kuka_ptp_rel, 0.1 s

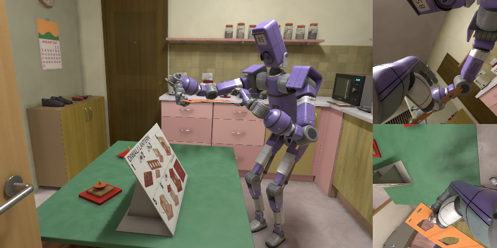R joints 94 31 -26 51 93 -98 102, 643 -175 1072, 5 100 1, 11 1 -99, 0, tips 15 39 124, 22 50 125, 4 49 125, -13 47 121. L joints 51 27 -19 112 129 -60 -72, 403 -11 1088, 1 -94 -35, 18 35 -92, 42, tips 15 -18 124, 21 -74 125, 4 -75 125, -12 -76 122. Torso joints 413. Base. Camera 1402 1024 1303, -52 -82 -25, -85 53 2

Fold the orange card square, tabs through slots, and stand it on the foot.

L: PTP_REL {A1 -2.13, A2 -2.26, A3 0.87, A4 -1.42, A5 2.00, A6 -2.01, A7 -3.52}
L: GRIP(42.2)
L: SET_thumb({thumb_x 0.0, thumb_y -1.4, thumb_z -0.2})
